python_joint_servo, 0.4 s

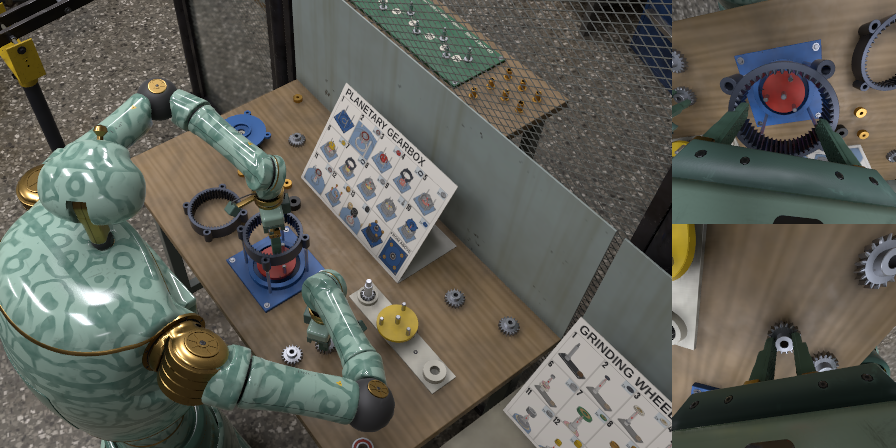R joints 67 47 -88 115 93 -97 -20, 385 -194 30, 0 0 -100, -87 -50 0, 23. L joints 100 20 -103 102 118 -93 81, 435 48 153, 0 0 -100, 48 88 0, 94. Torso joints 351. Base. Camera -122 -803 1511, 40 45 -80, 75 -66 0
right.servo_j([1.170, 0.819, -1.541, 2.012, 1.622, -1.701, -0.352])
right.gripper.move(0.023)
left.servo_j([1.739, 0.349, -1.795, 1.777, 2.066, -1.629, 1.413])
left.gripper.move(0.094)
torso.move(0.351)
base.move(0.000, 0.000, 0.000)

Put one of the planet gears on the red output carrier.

right.servo_j([1.166, 0.820, -1.542, 2.012, 1.617, -1.697, -0.353])
right.gripper.move(0.012)
left.servo_j([1.735, 0.347, -1.796, 1.776, 2.061, -1.626, 1.413])
left.gripper.move(0.104)
